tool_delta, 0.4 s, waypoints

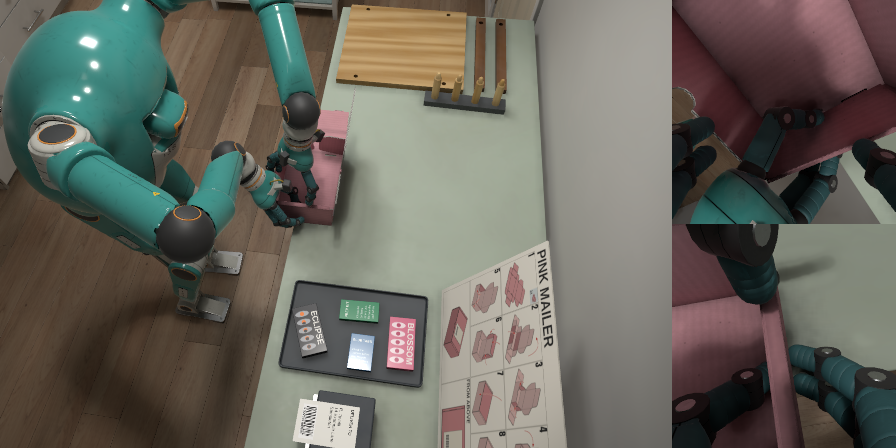R -127 1070 660, 55 83 -11, -26 4 -97, 5, tips 0 -10 143, 12 10 146, -12 13 146. L -134 997 699, -18 98 -6, 70 9 -71, 99, tips 0 59 145, 12 -58 147, -12 -58 147. Base. Camera 1095, -3 86 51, 100 3 0

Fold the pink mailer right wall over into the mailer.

R500500499500500500495t500513493i500493497m500491497 L503500510502500500501t500501501i500500500m500500500 B500499500
